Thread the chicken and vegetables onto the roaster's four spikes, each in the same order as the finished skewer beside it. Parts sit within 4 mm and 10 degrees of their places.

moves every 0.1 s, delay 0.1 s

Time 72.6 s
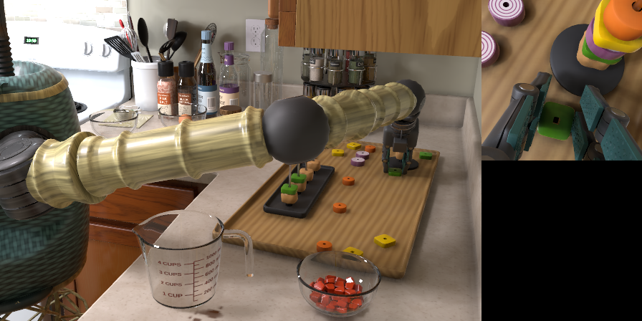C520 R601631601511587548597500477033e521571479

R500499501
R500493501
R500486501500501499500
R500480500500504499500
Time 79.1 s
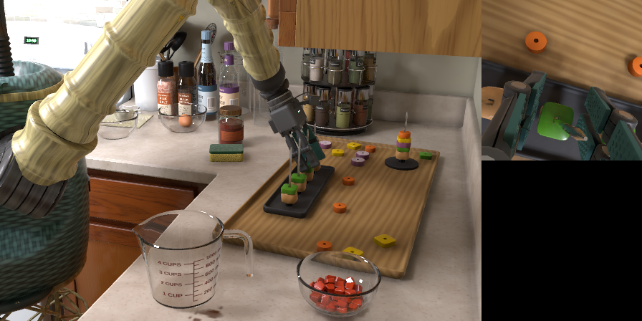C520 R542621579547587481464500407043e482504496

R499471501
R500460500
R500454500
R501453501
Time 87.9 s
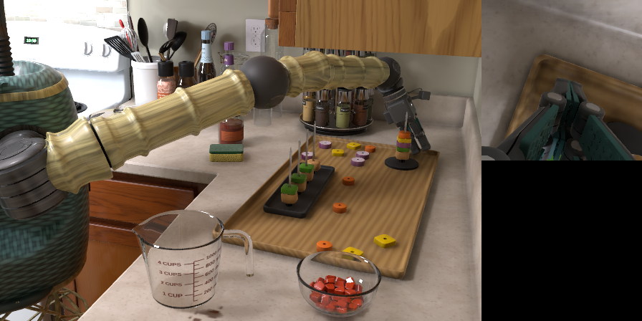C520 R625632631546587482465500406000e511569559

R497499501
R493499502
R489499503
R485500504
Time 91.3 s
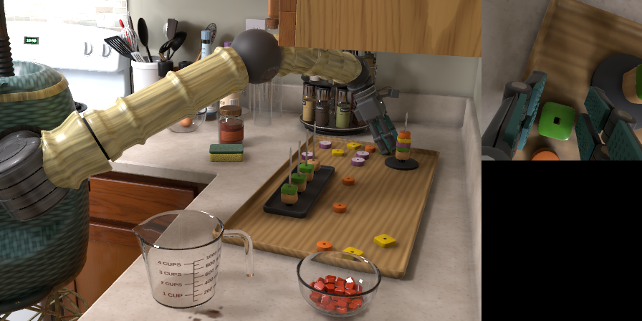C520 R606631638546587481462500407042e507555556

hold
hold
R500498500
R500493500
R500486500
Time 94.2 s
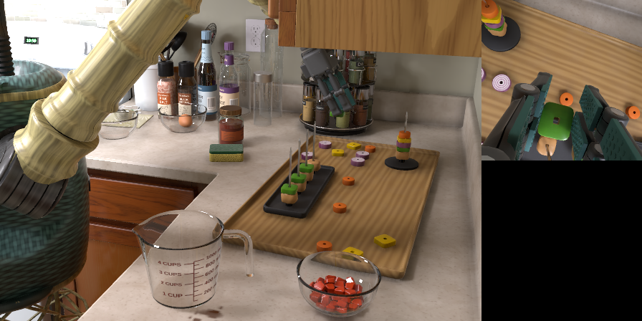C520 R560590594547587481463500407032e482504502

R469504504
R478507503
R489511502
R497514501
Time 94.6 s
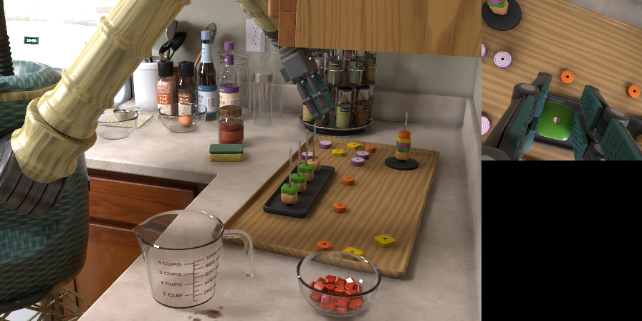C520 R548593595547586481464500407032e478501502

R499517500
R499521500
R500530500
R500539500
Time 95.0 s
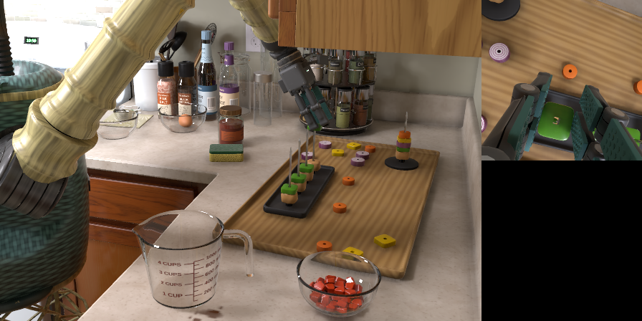C520 R548601596547586481463500407032e480502504

R500541500
R500536500
R500525500
R499516500
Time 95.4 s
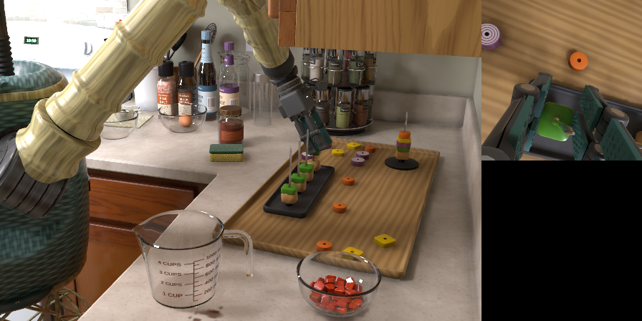C520 R548618596546587481463499407033e485506509

R499508500
R499503500500500500510
hold
hold
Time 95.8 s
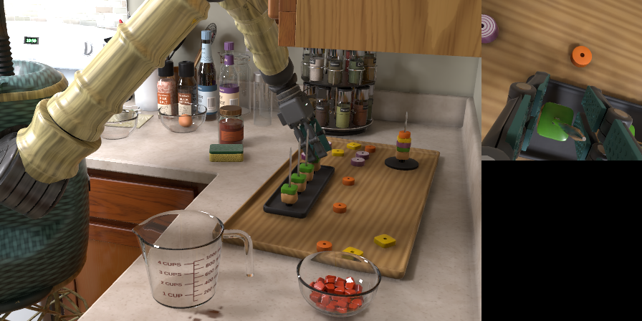C520 R548621595547587481463500407043e486508510

hold
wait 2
R500493500
R500484500500500500503
R500470501
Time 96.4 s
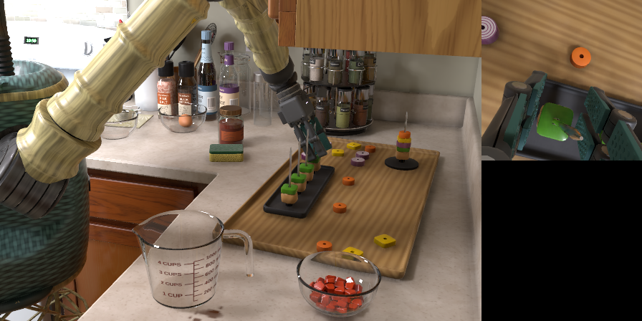C520 R548619595546587481463499407043e486507510

R500459501
R499451500
R500450501
R500458506
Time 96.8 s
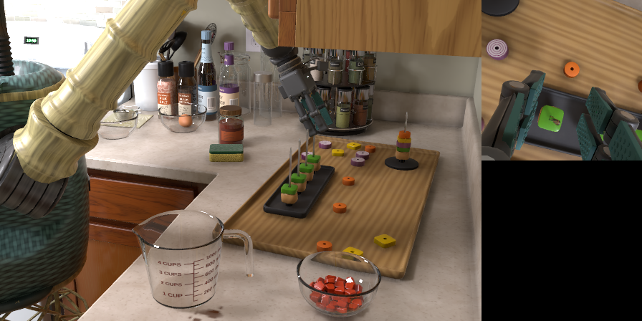C520 R548601596546587482463500407046e481503505

R500471513500500500500
R500490525
R501506534
R501519541
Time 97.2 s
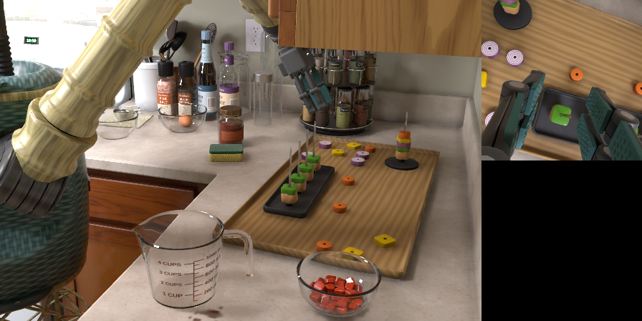C520 R548591603546587482464500407046e478501507

R500527545
R500534542
R500539537
R500541526
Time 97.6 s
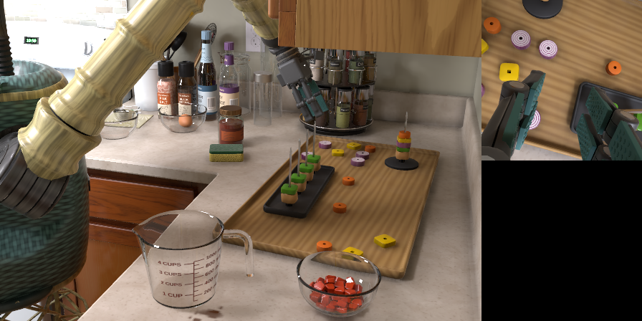C520 R549603621546587481463499407046e483507526

R500541517
R500532508
R500520502
R500508500
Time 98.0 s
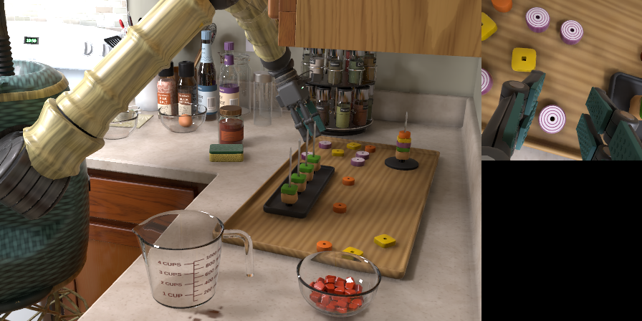C520 R549619628546587481463499407046e487514537

hold
hold
R499505500
R499512499
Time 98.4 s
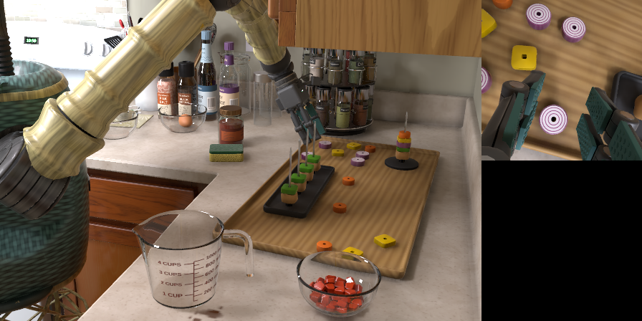C520 R549620628546587482464500407046e488515538

R499520499
R500524500
R500520501
R499513500
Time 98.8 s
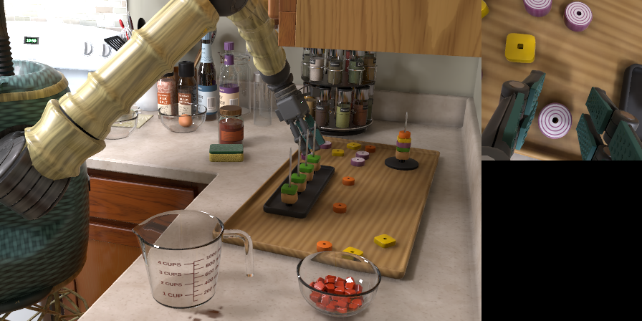C520 R549629628546587481463500407046e489517540

R499506499
R500502500
hold
R500500500500500500486
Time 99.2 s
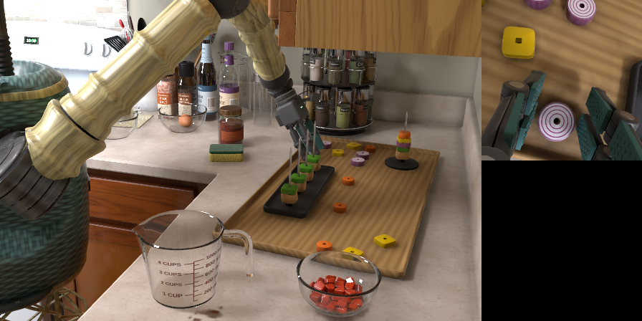C520 R549632628546587482464500407046e490519541

hold
hold
hold
R499497500
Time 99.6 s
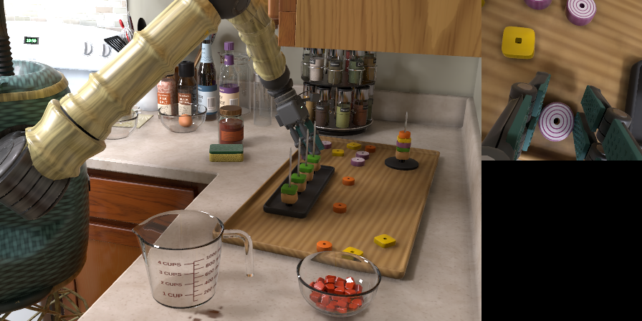C520 R549632628546587482464500407035e490519541

R499492500500500500495
R499481500
R499470498
R497462492
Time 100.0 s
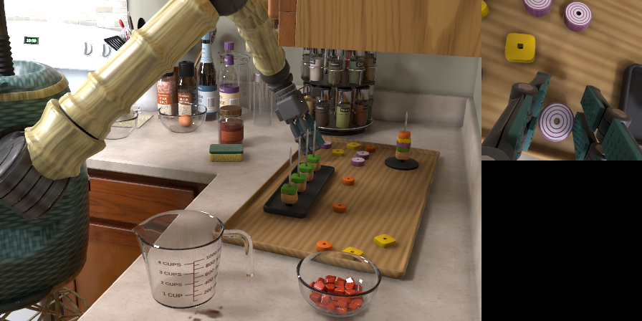C520 R549626627546587482464500407035e489517539

R493457482
R490457474
R489457471
R488459470
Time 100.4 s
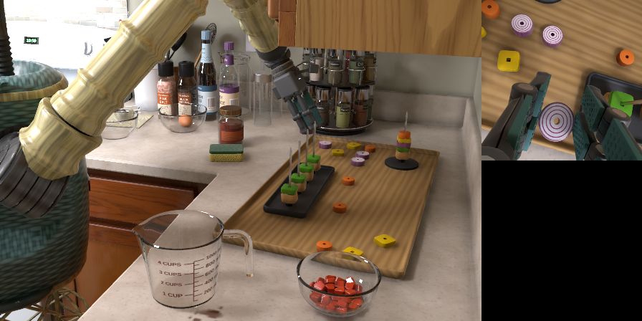C520 R545608619547587482464500407035e484508528

R487462468
R485467464
R484474459
R483482454
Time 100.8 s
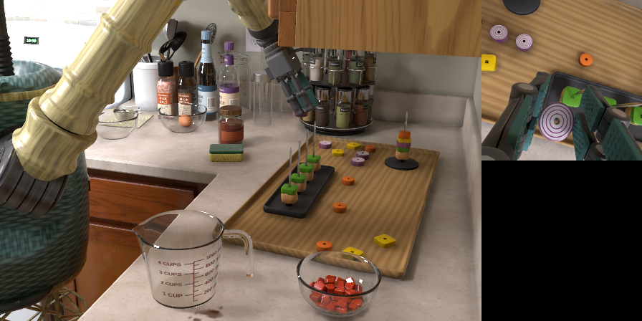C520 R539593604547586482464500407035e476499511

R482490452
R482496451
R481500452
R481502452
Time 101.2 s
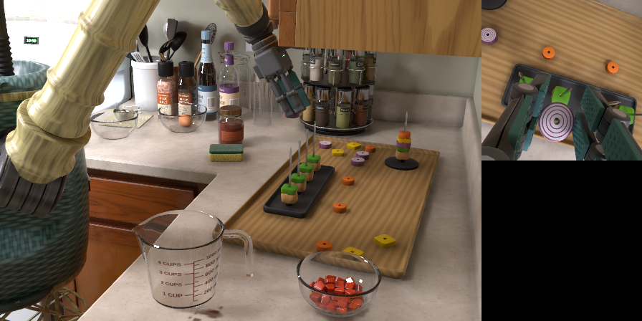C520 R531589584547586482464500407035e469495491

R481502451
R482501453e488507450
R483501457e501520445
R487502465e512528450
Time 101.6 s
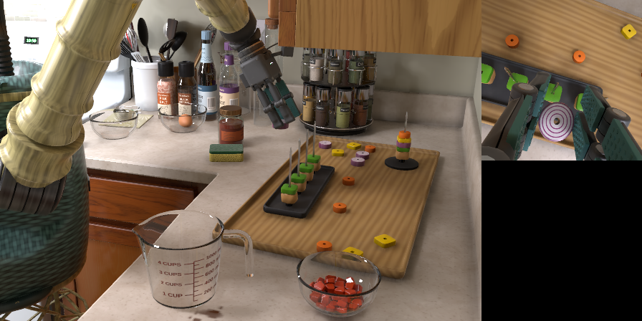C520 R523589564547586482464501407035e462495470

R492502476e516527463
R495501488e513519479
hold
hold
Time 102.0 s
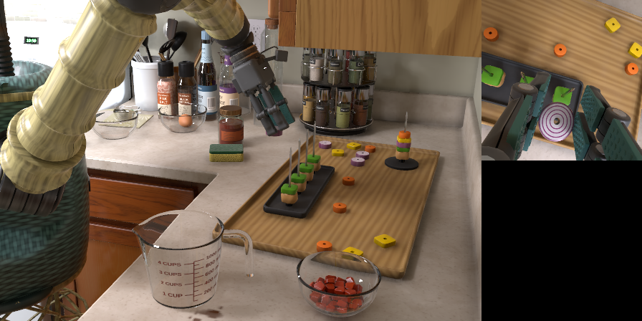C520 R520590554547587482464500407035e467506453

hold
hold
hold
R504500497e505507494
R509501493e511515488
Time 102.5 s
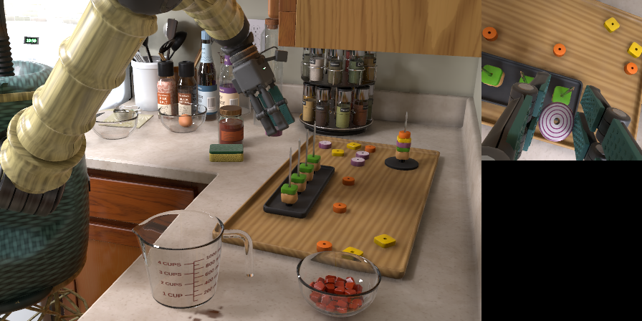C520 R520590554547586481464500407035e467506453

R517503487e515523482
R521505483e512521481
R517507486
R511508492
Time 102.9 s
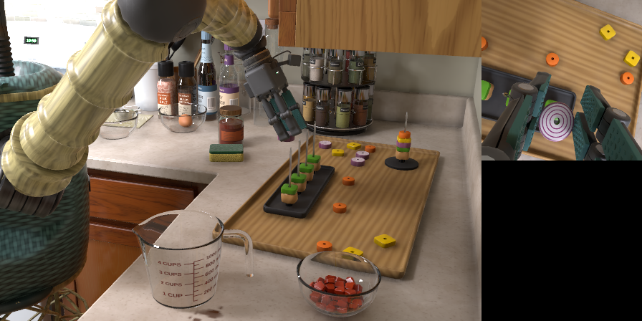C520 R527591548546587482464500407035e472514446

R505510497
R501512500
R499516500
R499520500
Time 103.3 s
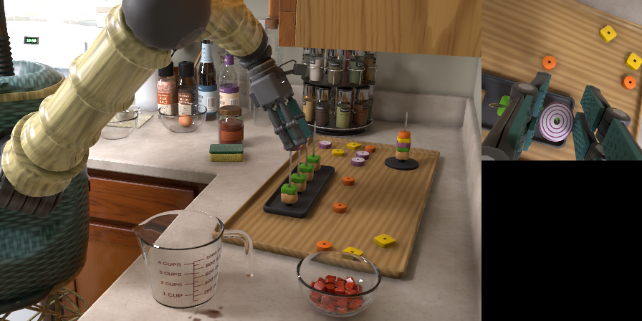C520 R529596547547586482464500407035e474517444

R500528501
R500535501
R500534500
R499530500
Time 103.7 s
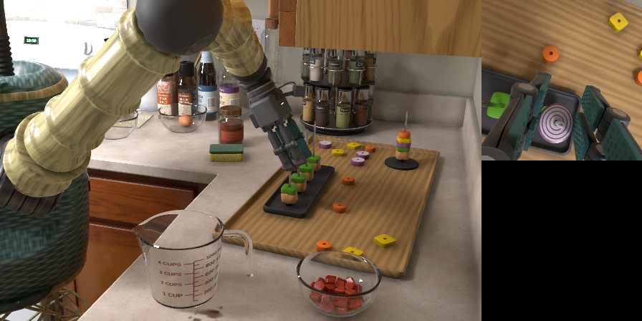C520 R529609547547586481463500407034e478519446

R499521501
R499514500e507507501
R499507500
R500502500500500500511
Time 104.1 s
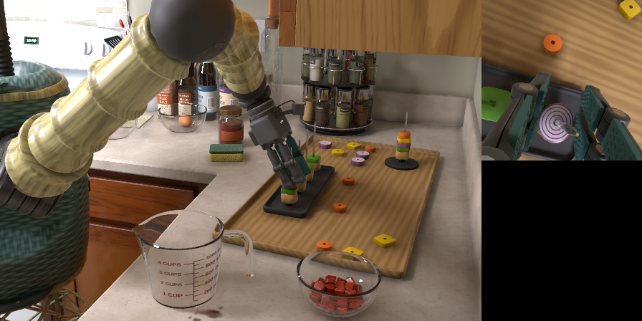C520 R529618547547586481463500407034e482522448

hold
hold
hold
hold
hold
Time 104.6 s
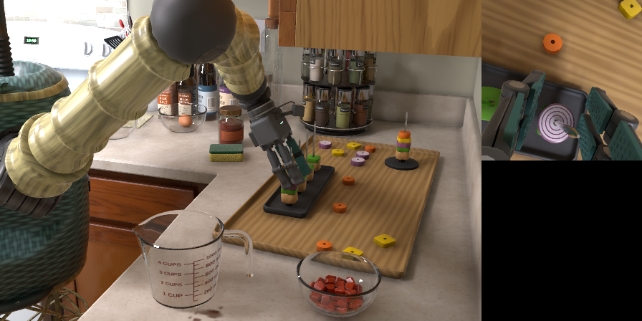C520 R529618547547586481463500407046e482522448

R499494501
R499486501
R500473500
R500462500
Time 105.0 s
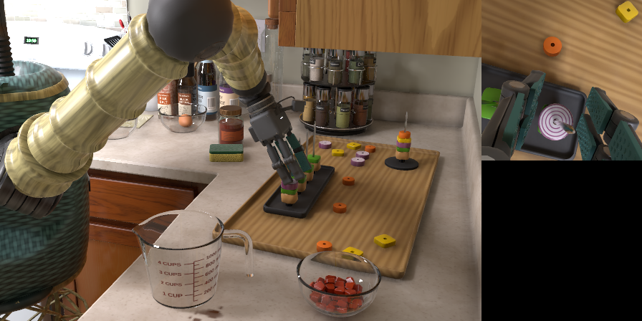C520 R529614547547587481464500407046e481521448

R500454501
R501452502
R505459507500502500500e491490503
R510470514500504500500
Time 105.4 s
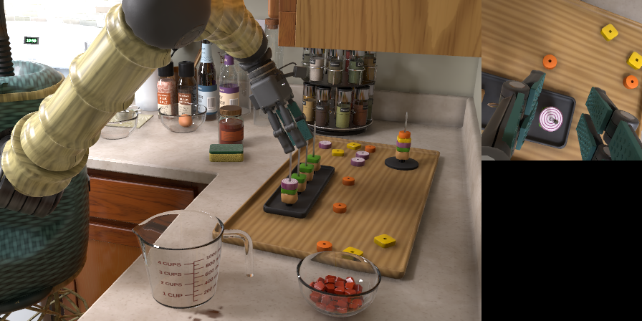C520 R529594547547587482463500407046e474516445

R518487524500506500500
R523499533500508500500
R527509538499509500500
R529513539499510499500
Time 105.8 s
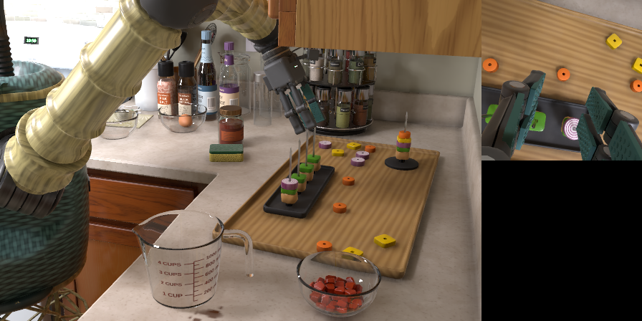C520 R538590559544587477454500411046e477512457

R530514540500510499500
R529514540501510499500
R529514540501510499500
R529514540500510499500
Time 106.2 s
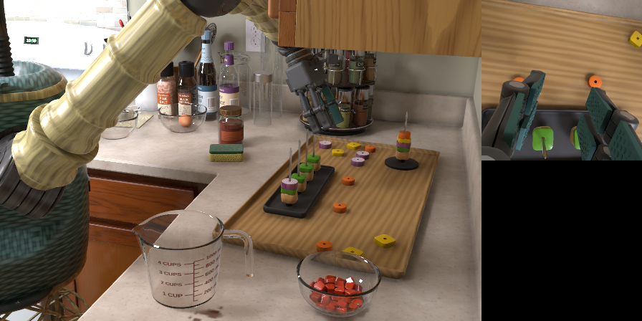C520 R551596575540587470441500419046e486511482

R529514540500510499500e520515553
R529515540500509499500
R529518539500509499500
R528521538500509499500
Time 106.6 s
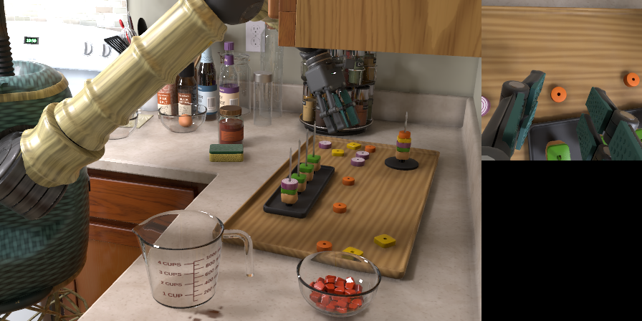C520 R563602593535587464430499429046e495517505

R528524537501509499500
R526527534501509499500
R523528530500508499500
R520527526500506499500
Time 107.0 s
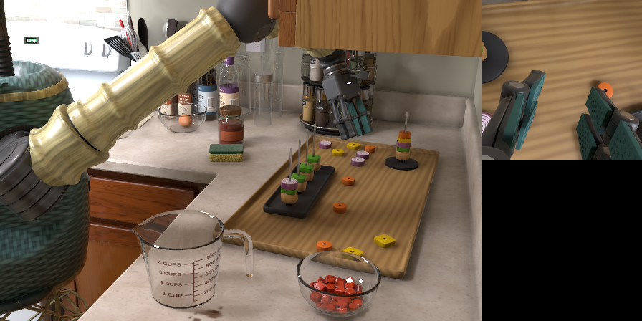C520 R575612608529587460420499440046e502528527

R514520519500504499500
R508512511500503499500
R503505504
hold
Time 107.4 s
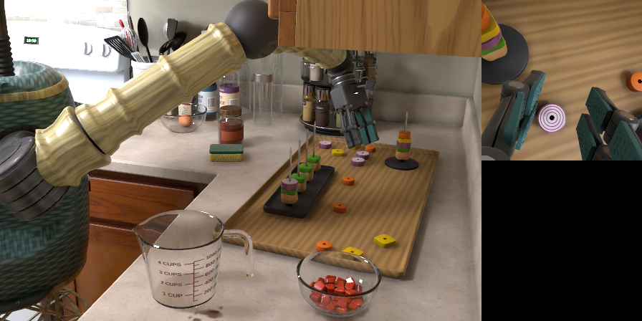C520 R580620615527587458416499445046e505538540

hold
R500500500
R500501500
R500505500
R501511499
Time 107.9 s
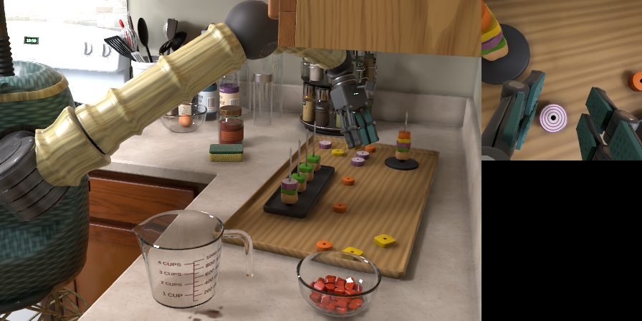C520 R580620615527586458417500445046e505538540

R501519499501500500500
R500524499
R500520500
R500513500
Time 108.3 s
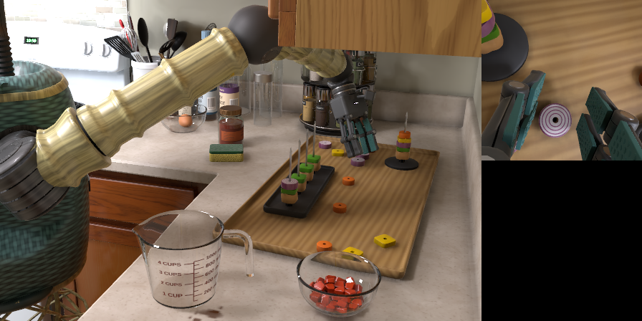C520 R581628615527587459417500445046e507541540

R500506500
R500502500
hold
R499500500500500500486
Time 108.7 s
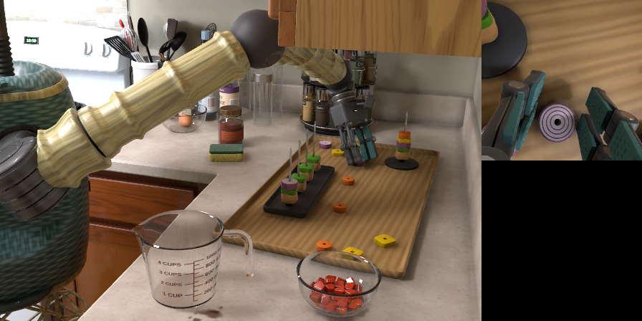C520 R581632615527587459417500445046e507543540

hold
R500499500
hold
R500497501
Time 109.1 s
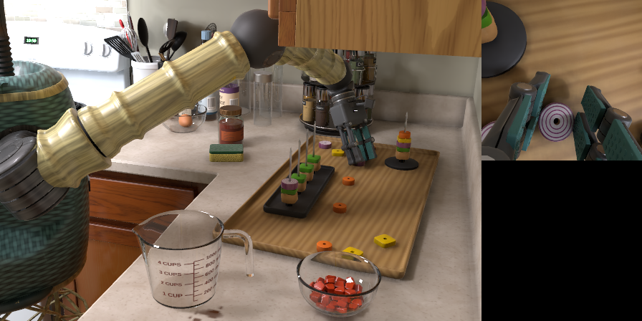C520 R581632615527587459417500445036e507543540

R499491500
R499481499500499500495
R498472497
R494469489500497500500
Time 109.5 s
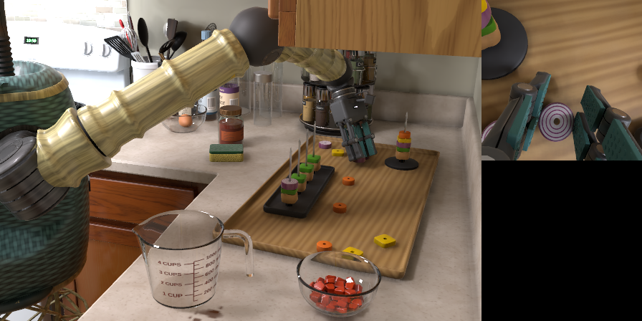C520 R581628615528587459417500444035e507541540

R488472478500493500500
R483475467500490500500
R480476461500488500500
R478476459500487501500
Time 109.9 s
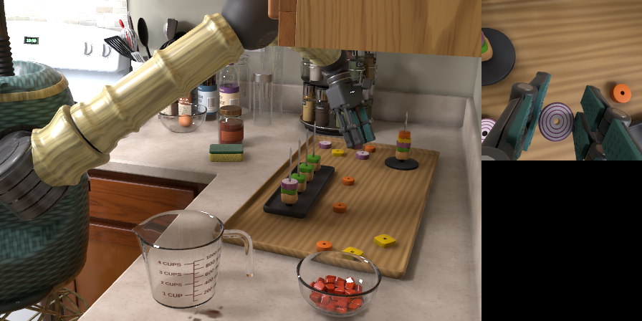C520 R576616606532587462423501437035e503530527

R477477459499487501500
R478477458499487501500
R478477458500487501500
R478476458500487501500
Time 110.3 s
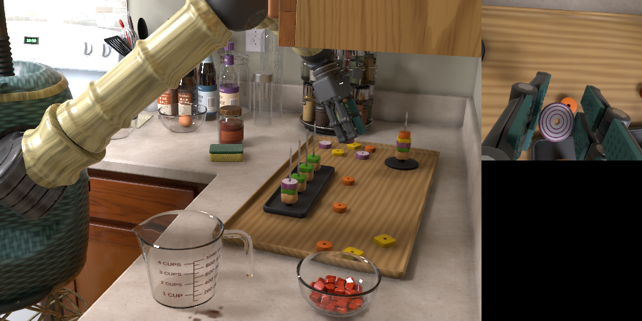C520 R566606588540586469437501422035e496518502

R477476458500487501500
R478477460499487501500
R480479463499488501500e482500444
R484483471500491500500
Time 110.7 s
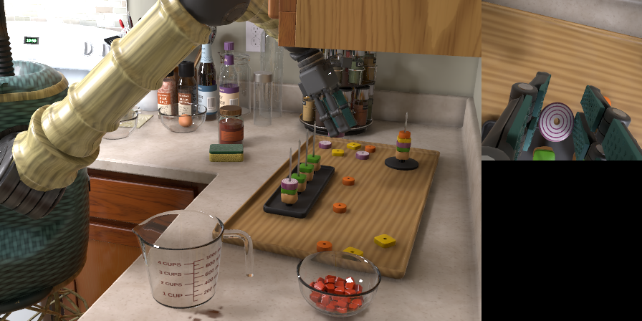C520 R555594568545586478456501410035e486514470

R490489480500494500500
R494494490499497501500
hold
R500500500
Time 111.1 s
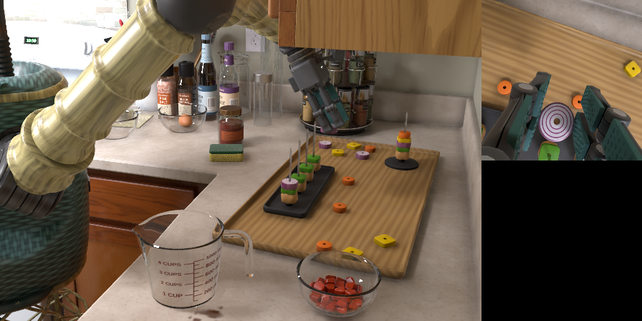C520 R551590561547587482464501407035e482514461

hold
hold
hold
R494500502
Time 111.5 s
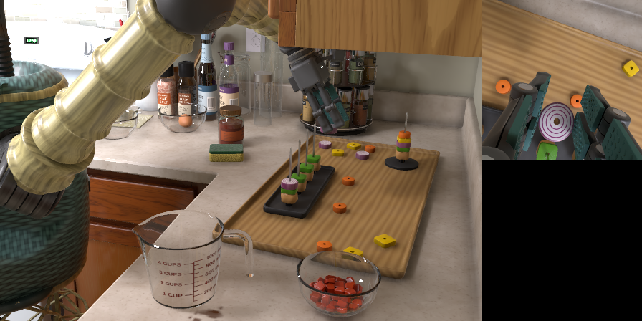C520 R551590560546587482463500407035e482514461

R486500503
R475501504
R468502505
R470503505500500500500
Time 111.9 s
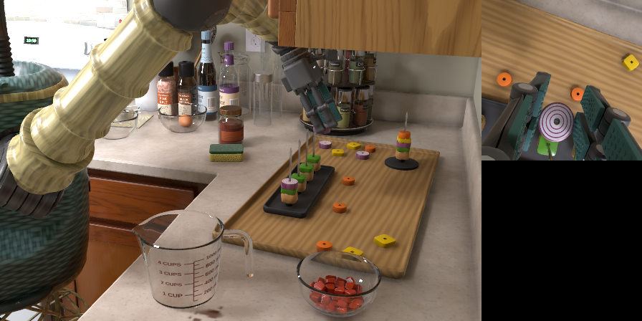C520 R546591562547587482464500407035e481513461

R477505504
R488510502
R496514501
R500516500
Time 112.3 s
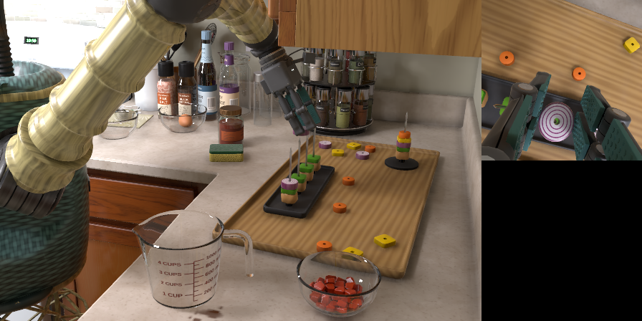C520 R536593563547586482464500407035e479511462

R500518500
R499526501
R500535501e514511505
R500537501
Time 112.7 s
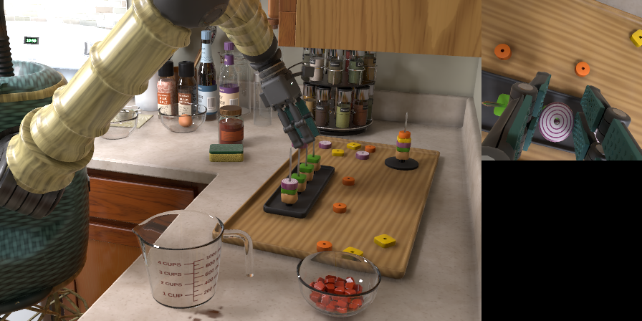C520 R535602563547587482463500407035e481513464

R500534500
R500524500
R499515501
R500507501
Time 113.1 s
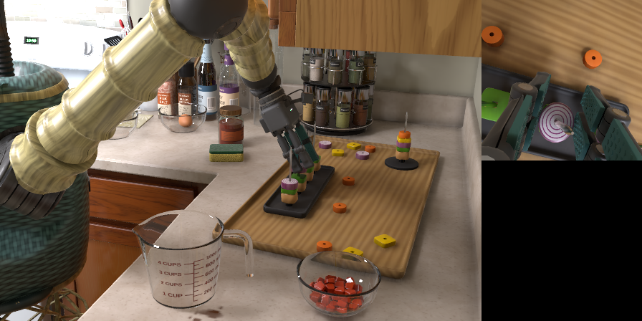C520 R536616563547587482463500407035e487517466

R500503501500500500510
hold
hold
hold
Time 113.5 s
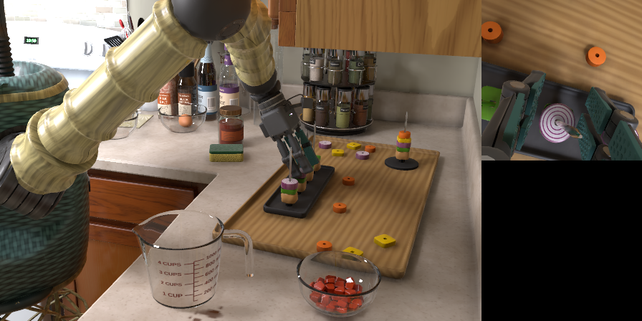C520 R536618564547587482464500407045e488517467

hold
hold
R500493500
R500484500
R499471500
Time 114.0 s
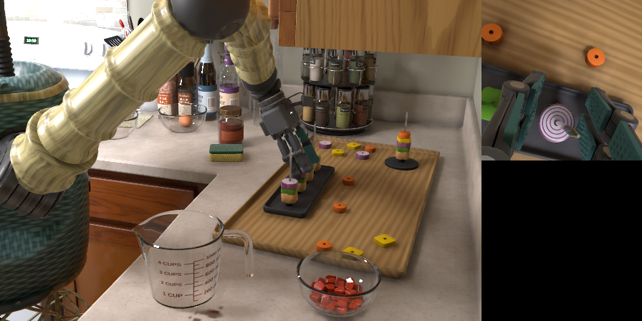C520 R536616563547587482463500407045e487517467

R499459500
R500451501
R502451503
R507463510e494493503
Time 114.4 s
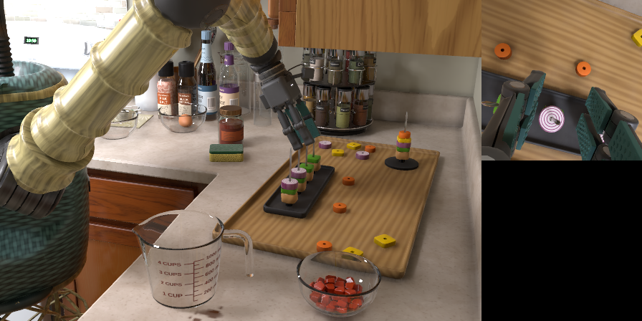C520 R536598563547587482464500407045e481512463

R513478517
R521498527
R527510535
R530518539
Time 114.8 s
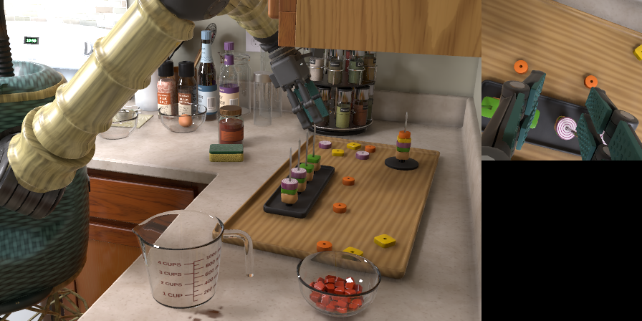C520 R543591572546587482464500407045e482510469

R530520540
R530521541
R531521541
R531522541
